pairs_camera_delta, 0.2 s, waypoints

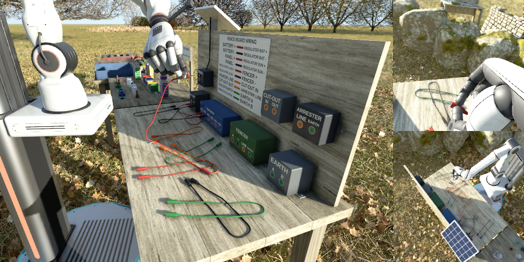R -38 -166 755, 42 86 31, -17 41 -90, 0, tips 26 52 155, 26 77 157, 9 64 88, -14 62 78, -32 60 71. Base. Camera 495, 0 -91 -42

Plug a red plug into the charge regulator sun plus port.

position x=+0 y=+0 z=+0 rotation rx=+0.1 ry=+0.0 rz=+0.1 thumb thumb_x=+3 thumb_y=+12 thumb_z=-6 index index_x=+2 index_y=-10 index_z=-5 middle middle_x=+0 middle_y=+0 middle_z=+0 ring ring_x=+0 ring_y=+0 ring_z=+0 little little_x=+1 little_y=+0 little_z=+0 | base forward=+0 left=+0 turn_left=+0.0
